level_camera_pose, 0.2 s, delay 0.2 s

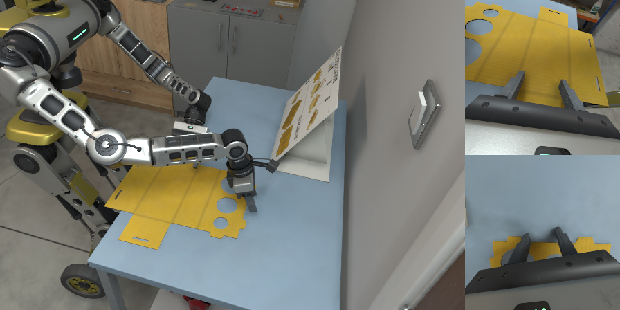R 98 722 650, 31 95 -1, -3 0 -100, 50. L -113 720 796, -19 59 -78, -97 0 24, 70. Base. Camera 1537, 4 65 76, 100 -6 0
R525681413531595499497500400050 L472680449481559422403500524070 B500500500

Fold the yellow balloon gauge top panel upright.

R524679412531595502498503400050 L472684450481562424403500524070
